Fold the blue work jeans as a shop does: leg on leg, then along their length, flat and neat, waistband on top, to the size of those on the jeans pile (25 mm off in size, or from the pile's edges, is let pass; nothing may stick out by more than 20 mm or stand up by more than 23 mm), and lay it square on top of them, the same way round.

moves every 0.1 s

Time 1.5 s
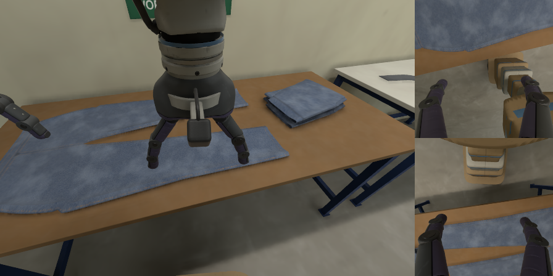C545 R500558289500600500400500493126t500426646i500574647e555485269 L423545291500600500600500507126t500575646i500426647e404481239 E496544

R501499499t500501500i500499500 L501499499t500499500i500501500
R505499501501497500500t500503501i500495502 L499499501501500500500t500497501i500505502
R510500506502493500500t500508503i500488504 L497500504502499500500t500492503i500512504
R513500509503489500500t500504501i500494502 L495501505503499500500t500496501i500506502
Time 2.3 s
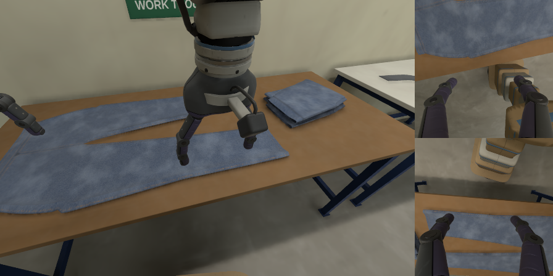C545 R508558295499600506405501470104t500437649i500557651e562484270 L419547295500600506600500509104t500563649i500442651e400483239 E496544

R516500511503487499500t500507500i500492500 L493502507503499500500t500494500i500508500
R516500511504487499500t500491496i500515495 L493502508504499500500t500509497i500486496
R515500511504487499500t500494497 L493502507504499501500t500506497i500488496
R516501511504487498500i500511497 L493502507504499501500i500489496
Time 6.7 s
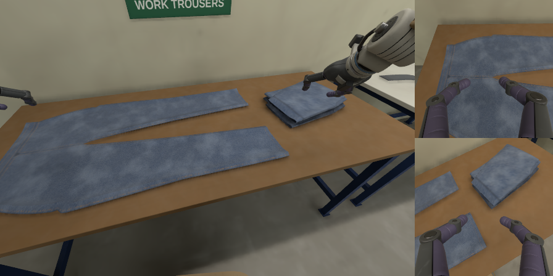C545 R589567365506574567596513477057t500463646i500536646e618508277 L374566342479574563595500531052t500536646i500467646e373515246 E496544

R514501510503491491500t500501500i500499500 L494501506504499501500t500501501i500496501
R513500509502492492500t500503500i500496500 L494502506503499501500
R513500509502493492500t500499500i500501500 L494502506503499501500
R509500507502494494500t500499500 L495501504
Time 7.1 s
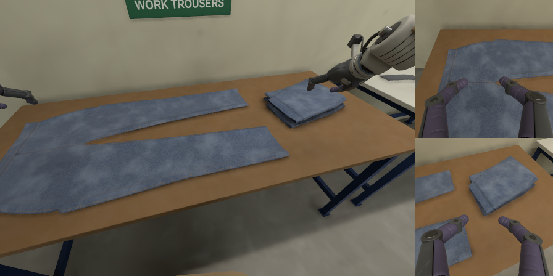C545 R594567369507571570599501489053t500464646i500534646e621511277 L371567346477571566595500533055t500536646i500464647e372517247 E496544

R504499502t500499500
hold
hold
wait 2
L501498499
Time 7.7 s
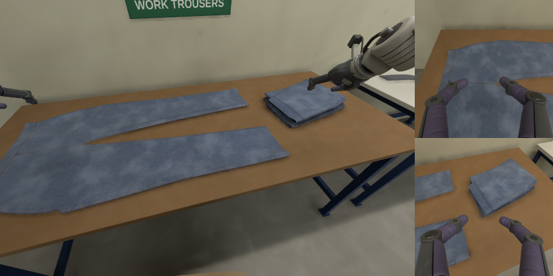C545 R595567370507571570599500490055t500464646i500535646e621511276 L371567346477571567595500533055t500536646i500464647e372517247 E496544

R501498498 L502497498
R501498497
hold
hold
hold
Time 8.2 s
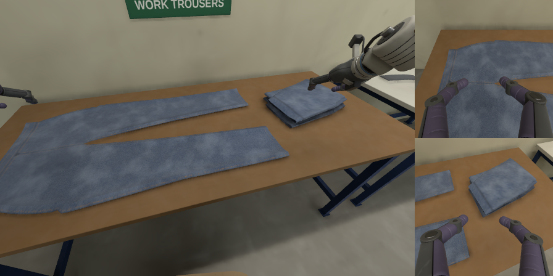C545 R595567369507571570599500490055t500464646i500535646e621511276 L371567346477571567595500533055t500536646i500464647e372517247 E496544

B502500501
B507501504
R500499500 B514503507
B521505510
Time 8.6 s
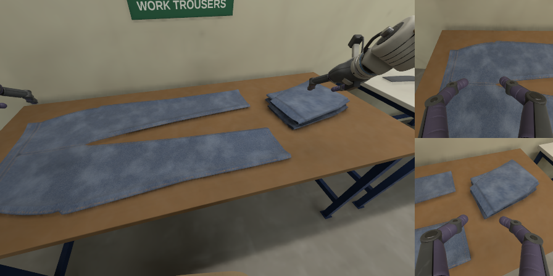C545 R595567370507571570599501490055t500464646i500535646e621511277 L371567346477571567594500533055t500536646i500464647e372517248 E496544

B527506513
B532507516
L500498498501500500500 B536508519
B539509520
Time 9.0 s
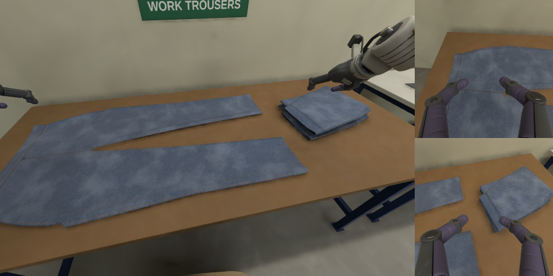C545 R595567370507571570599500490055t500464646i500535646e621511276 L371567346477571567595500533055t500536646i500464647e372517247 E496544

B542510522
B542510522
B542509522
B541509521
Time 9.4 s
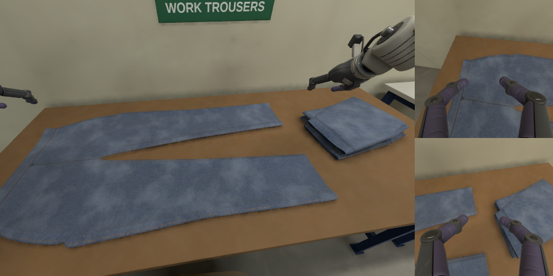C545 R595567369507571570599500490055t500464646i500535646e621511276 L371567346477571567595500533055t500536646i500464647e372518246 E496544

B539508519
B534507517
B529507515
B523505512
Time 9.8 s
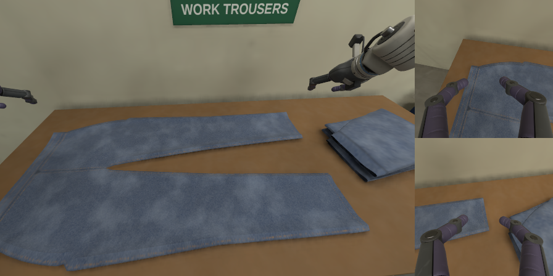C545 R595567369507571570599500490055t500464646i500535646e621511275 L371567345477571567595500533055t500536646i500464647e372518245 E496544

B518504509
B510502505
hold
hold
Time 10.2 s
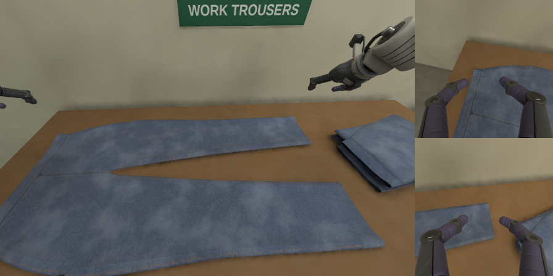C545 R595567369507571570599500490055t500464646i500535646e622511275 L371567345477571567595500533055t500536646i500464647e372518245 E496544

hold
hold
hold
hold
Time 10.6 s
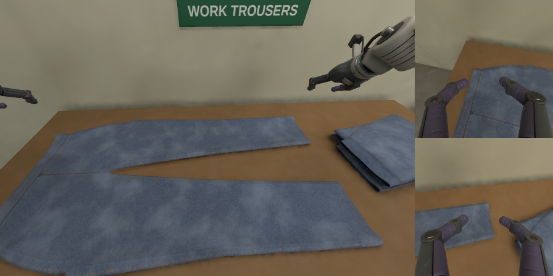C545 R595567369507571570599500490055t500464646i500535646e621511276 L371567346477571567595500533055t500536646i500464647e372518247 E496544

hold
hold
R500502499e500509504 L501502499e500508504
R500510499e503523507 L501510499e497523507
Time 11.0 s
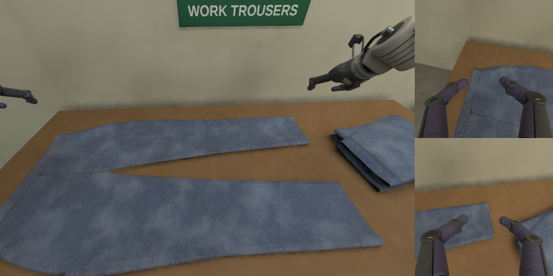C545 R594567370507571570599500490055t500464646i500535646e621512277 L371567346477571567595500533055t500536646i500464647e372518247 E496544

R501519499e504534508 L500518500e496534508
R501524500e504539508 L500523499e496539508
R500525499e503540508 L500524499e497539507
R500521498500500500500e502536507 L500520499500500500500e498535507
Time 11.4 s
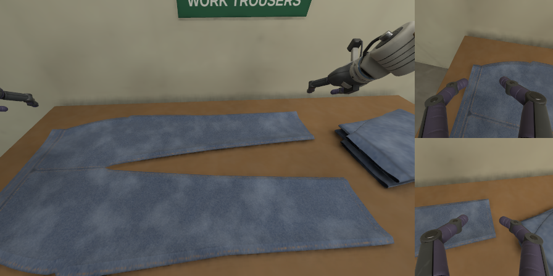C545 R595569368507571570599500490055t500464646i500535646e624520278 L371569345477571567595500533055t500536646i500464647e370526248 E496544

R501518498e501534507 L501518498e499533508
R501514499e500532507 L501514498e500531508
R500508499e499527507 L501508499e501526508
Re498516506 L500501499e502515508
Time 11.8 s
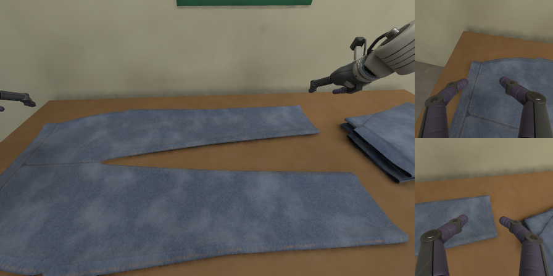C545 R595568367507571570599501490055t500464646i500535646e625525279 L371567343477571567595500533055t500536646i500464647e369531249 E496544

hold
hold
hold
hold
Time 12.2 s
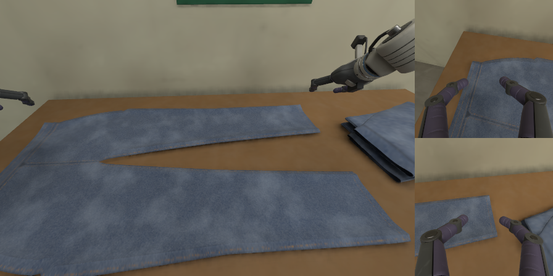C545 R595567367507571570599500490055t500464646i500535646e625526280 L371567343477571567595500533055t500536646i500464647e369532249 E496544

E506507
E522525
E536542
E538544
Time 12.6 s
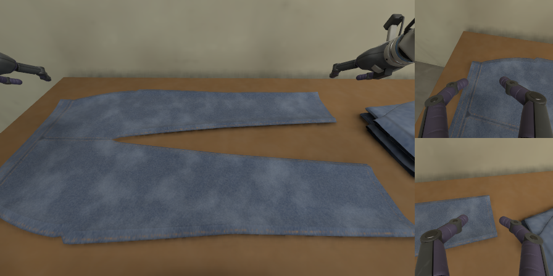C551 R608564358514571569598500480055t500464646i500535646e629523268 L383564356484571569597500523055t500536646i500464647e372529263 E502550

hold
hold
hold
hold
hold
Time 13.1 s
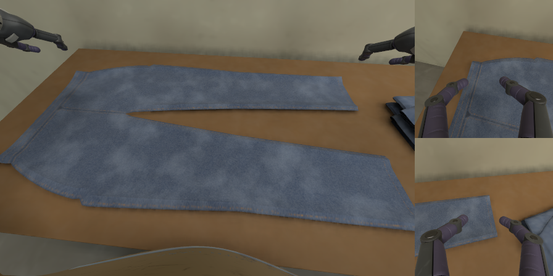C555 R617563352518571568596500474055t500464646i500535646e632521261 L392562365488571569599500517055t500536646i500464647e375527273 E506554

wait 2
R501500501 L500500501
R501502504 L500502504
R501505508e496497504 L500505507e503498504
R502506510501500500500 L499506509e504497505
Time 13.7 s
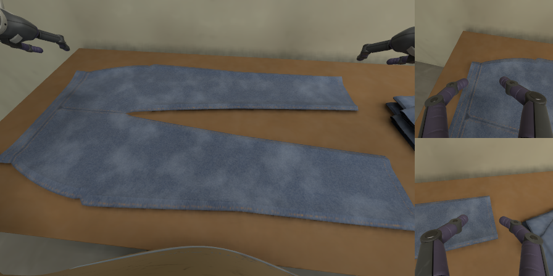C555 R617564354518571568596500474055t500464646i500535646e631521262 L392564367488571569599500517055t500536646i500464647e376527274 E506554

R502507513 L499507511
R503511515 L499510514500500500500
R503513517501500499500 L498512516499500500500
R503515519 L498515517
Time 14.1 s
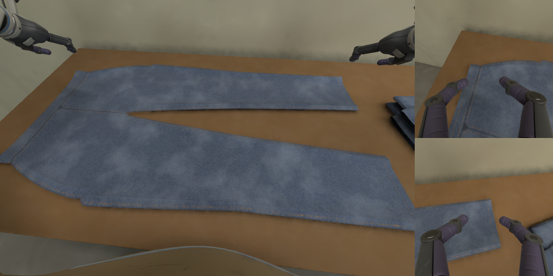C555 R618569361519570569596500473055t500464646i500535646e629523265 L391569373488572569599500517055t500536646i500464647e378528277 E506554

R503517521 L499517518
R504519521501500500500 L499518519500501500500
R504521521502500500500 L498520519499501500500
R503523521 L498522519
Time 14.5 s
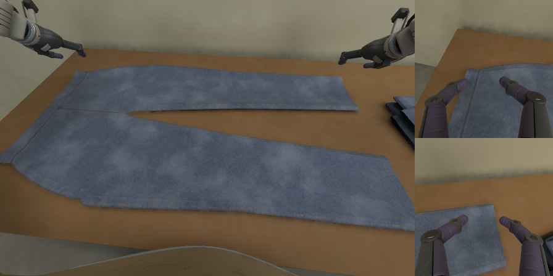C555 R619578371519570569596500473055t500464646i500535646e625527271 L390578382489573567599500516055t500536646i500464647e383531283 E506554

R503523520 L498522519
R503523520501500499500 L498523518500500500500
R503521518 L499521515
R503520516 L499520514500500500500
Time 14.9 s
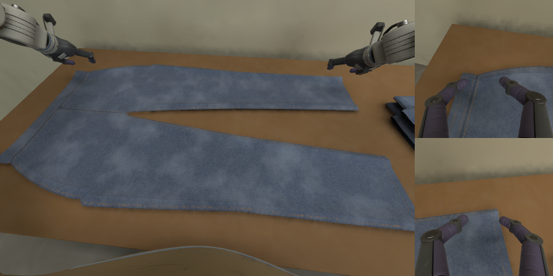C555 R621587380519569569596500473055t500464646i500535646e618533278 L389587390489574567599500516055t500536646i500464647e389535289 E506554

R502517513502500500500 L499517512
R501515511 L500515510
R501512508 L500511507500500500500
R501508505 L500507504e516501511
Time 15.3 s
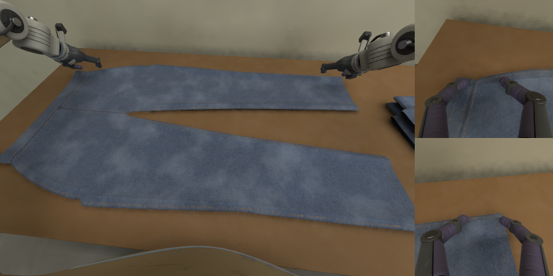C555 R621596386520568570596500473055t500464646i500535646e612538282 L389596396490574566599500516055t500536646i500464647e395538294 E506554

R501504501 L500503501
hold
hold
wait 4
L501498497
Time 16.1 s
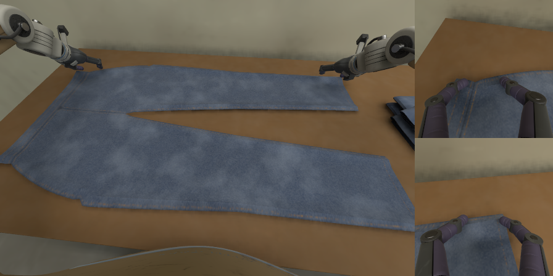C555 R622597387520568571596500473055t500464646i500535646e611539283 L388597397489574567599500516055t500536646i500464647e397538295 E506554

hold
L501498497
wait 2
R499500498 L501499498
R499501497 L501501498
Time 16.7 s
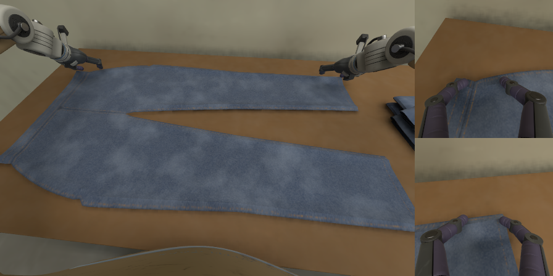C555 R622597387520568571596500473055t500464646i500535646e611539283 L389597397489574567599500516055t500536646i500464647e397538294 E506554

R499502497 L501502497
R499502497 L500501497
R499502497 L500501498
R499502497 L501502498
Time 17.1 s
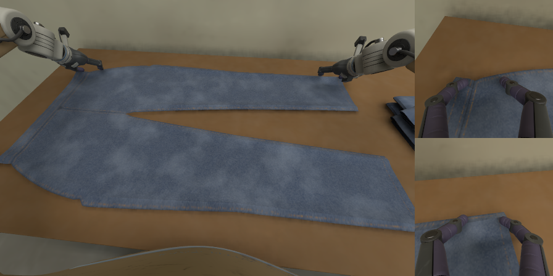C555 R621599387520568570596500473055t500464646i500535646e611540283 L388599397489574567599500516055t500536646i500464647e396539294 E506554

R499502497 L501502498
R499502497 L501502497
R499502497 L501502497499500501500
R499502497 L500501498
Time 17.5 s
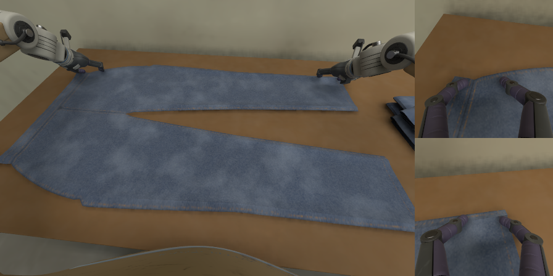C555 R621600387520568570596500473055t500464646i500535646e612541282 L389601396489574566599500516055t500536646i500464647e397539295 E506554

R500502498 L501501498
R500501498 L501502497
R499501497 L501502497
R499502497 L501502497
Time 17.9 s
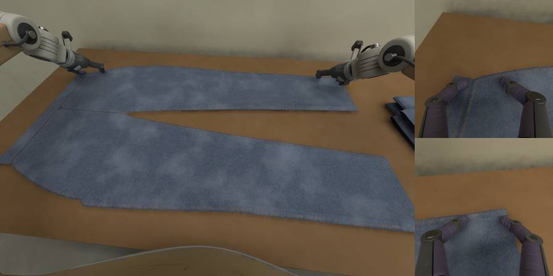C555 R621602387520568571596500473055t500464646i500535646e612541282 L389602397489574566599501516055t500536646i500464647e397540295 E506554

R500498498 L501498498
Lt500500499
hold
hold
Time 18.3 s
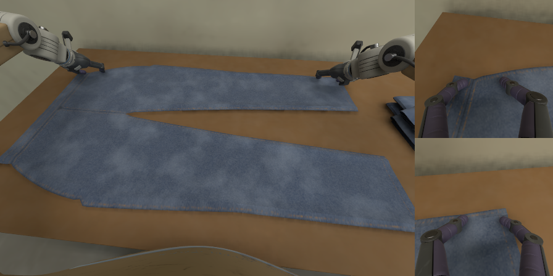C555 R621602387520568570596500473055t500464646i500535646e612541282 L389601397489574566599501516055t500536646i500464647e398540295 E506554

Lt500501500
hold
R500499498
hold
R500500498
R500501498 Li500501500
hold
R500501498
hold
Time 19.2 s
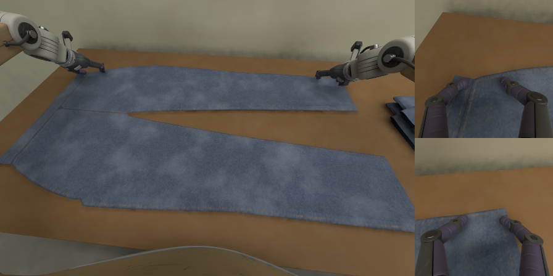C555 R621602387520568571596500473055t500464646i500535647e612541283 L389601397489574566599501516055t500536646i500464647e398540295 E506554

Ri500500501
R500502498
hold
Rt500501500i500499500
R499502498t500507499i500490498
Rt500517496i500474493
R498501498t500529491i500459484
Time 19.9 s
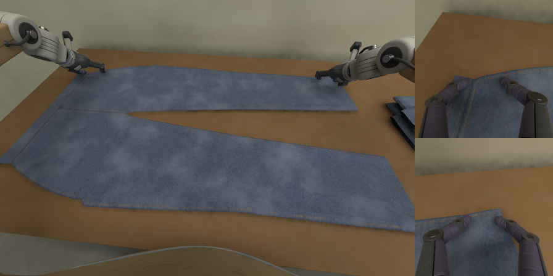C555 R620602387520568571596500473028t500475644i500520643e611542283 L389602397489574566599501516055t500536646i500464647e398540295 E506554

R498501498t500532488i500459480
R498500499t500520493i500477490
Rt500510498i500490499 Lt500500501
R498500498t500507499i500493500
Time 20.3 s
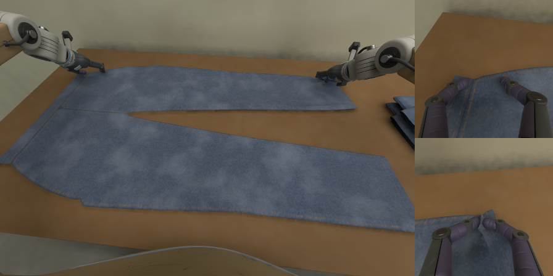C555 R619602387520568571596500473001t500487642i500505639e611542283 L389601397489574566599501516055t500536646i500465647e398540295 E506554

Rt500501501i500503503
R498501499t500491503i500516506
R497501499t500491504i500515506 Lt500500499
Rt500489504i500516505
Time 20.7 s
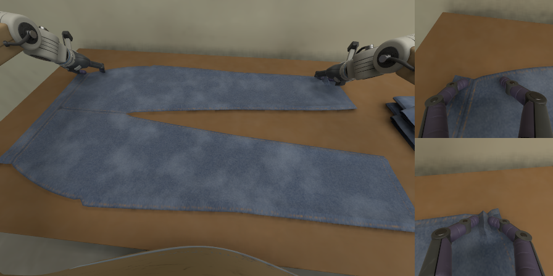C555 R618602387520568571596500473017t500482645i500516645e610542283 L389601397489574566599501516055t500536646i500465647e398540295 E506554

R498502498t500494503i500509504
R498502499t500497501i500505502
Rt500501500i500500501
R498502498t500513496i500482494
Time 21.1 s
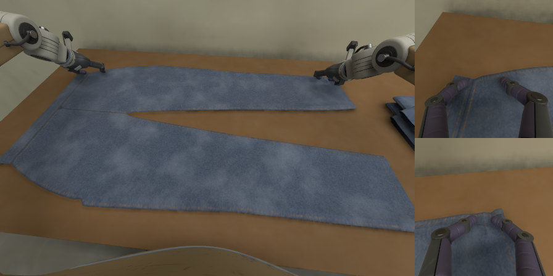C555 R618602388520568571596500473024t500480646i500520646e610542284 L389602397489574566599501516055t500536646i500465647e398540296 E506554

R498502498t500524489i500466483
R498501499t500531482i500456471
R498500499t500525486i500466477 Lt500500501
R498500498t500525485i500465476
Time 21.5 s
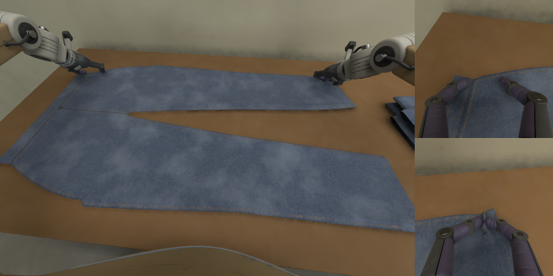C555 R617602388520568571596500473000t500491642i500508642e609542284 L389601397489574566599501516055t500536646i500465647e398540295 E506554

R498500498
R497501499t500525485i500464475
hold
R497501498
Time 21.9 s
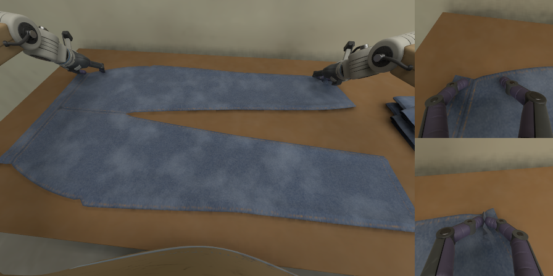C555 R616602388520568571596500473000t500491642i500508642e609542284 L389601397489574566599501516055t500536646i500465647e398540295 E506554

R497502498 Lt500500499
hold
R499501498 Li500500501
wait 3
L500499498t500500501
L500500498i500500499
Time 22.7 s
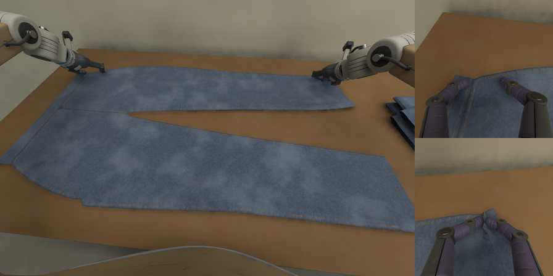C555 R615602388520568571596500473000t500491642i500508642e608542284 L389601397489574566599501516055t500536646i500465647e398540296 E506554

hold
L501501498
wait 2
L500501498
L500502497t500500499
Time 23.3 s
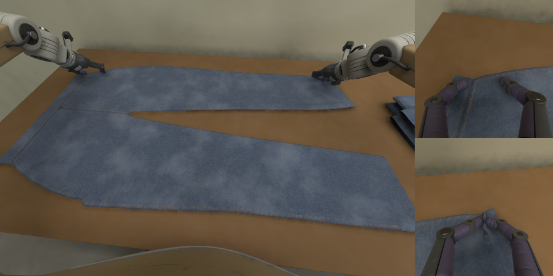C555 R615603388520568571596500473000t500491642i500508643e608542285 L389602397489574566599501516055t500536646i500464646e398540296 E506554

hold
hold
L501501498i500501500
L502501498t500486498i500520496
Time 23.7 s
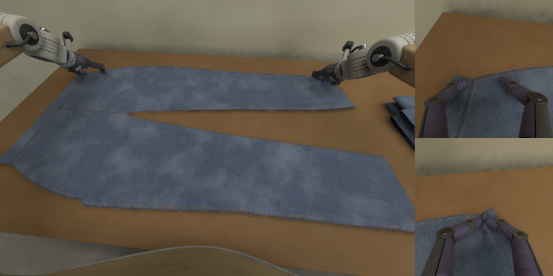C555 R615603388520568571596500473000t500491642i500508643e608542285 L389602397489574566599501516054t500536645i500465646e398540296 E506554

L502502498t500474493i500538488
L502501498t500464486i500549476
L501501498t500471489i500534483
L502499498t500487497i500511497
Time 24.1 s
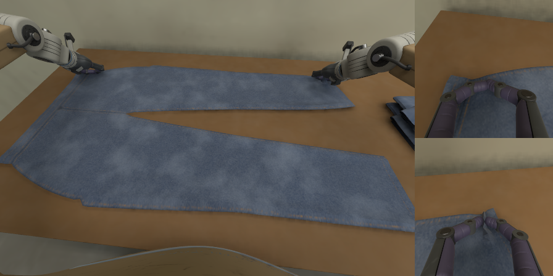C555 R615602388520568571596500473000t500492642i500508643e608542284 L390603397489574566599501516000t500510639i500499636e398541296 E506554

L503499498t500518508i500474512
R500502498 L503499498t500523507
L503500498i500480508
L504502498t500517504i500490503
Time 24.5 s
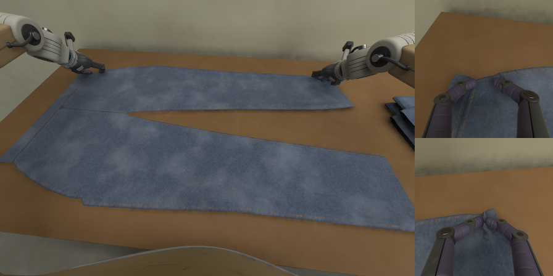C555 R615603389520568571596500473000t500491642i500508643e608542285 L390602397489574566599500516026t500523645i500480646e398540296 E506554

L504502499t500522502i500519495
L504502499t500494496i500547480
L504502499t500480491i500552470
Lt500473489i500539473
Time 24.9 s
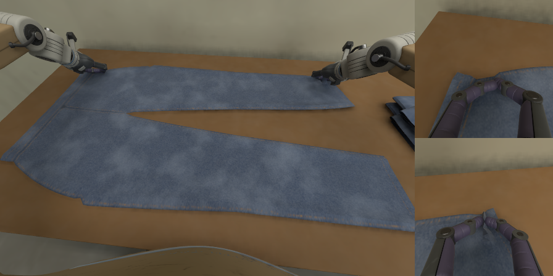C555 R615603389520568571596500473000t500492642i500508642e608542285 L391602397489574566599500516000t500524643i500514635e399540296 E506554

L502500498t500497503i500472512
L504501498t500491503i500468511
R500499498500500500500 L499499498500500500500t500491503
L496499498t500494502
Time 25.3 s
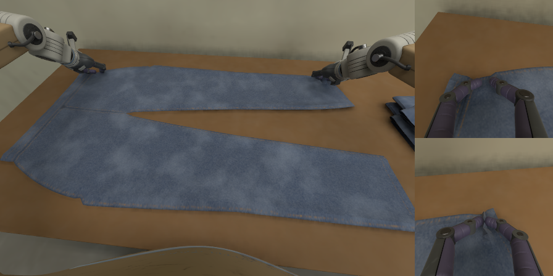C555 R615602389520568571596500473000t500491643i500508643e608542285 L391602397490574566599499516013t500516647i500487646e398540296 E506554

hold
R500499498 Li500497501
Li500497501
Lt500500499
Lt500501499
Lt500502499
L500501497t500498499i500502500
L500501497t500494498i500506498
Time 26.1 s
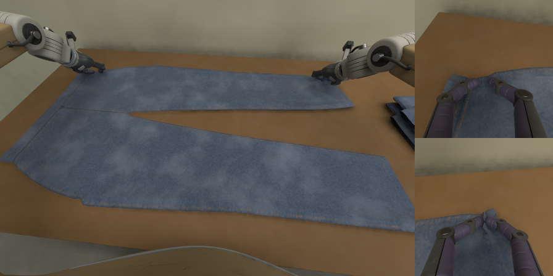C555 R615602388520568571596500473000t500491643i500508643e608542284 L391602397489574566599500516014t500514646i500483647e398540296 E506554

L500502497t500487495i500517493
Lt500482491i500526487
L499501498t500486493i500520490
L499501498t500493498i500509497
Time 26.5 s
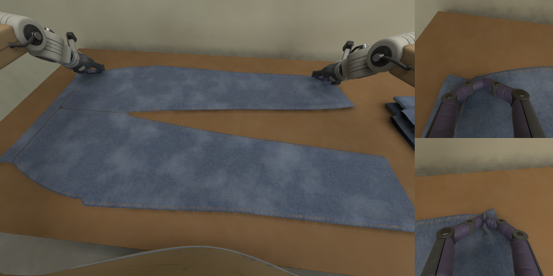C555 R615602388520568571596500473000t500491643i500508643e608542284 L392602397490574566599500516000t500506642i500495642e398540296 E506554

Lt500497500i500504500
L499502497t500499501i500501501
Lt500500501i500500501
Li500499501
Lt500501501i500498501
hold
Lt500502501i500497501
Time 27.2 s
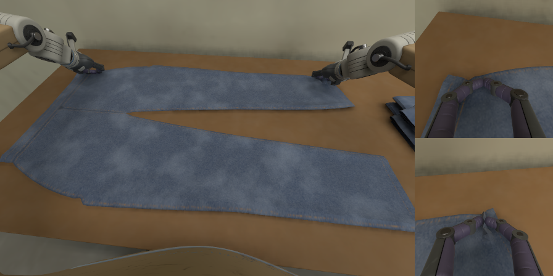C555 R615602389520568571596500473000t500491643i500508643e608542285 L391602397490574566599500516000t500506644i500492645e398541296 E506554

hold
Lt500502502i500497502
Lt500503502i500497502
L499502498
Lt500504502
Lt500505502i500498502
hold
Lt500499502i500501502
Li500502502
L500502498t500498501i500503501
Lt500496500i500505500
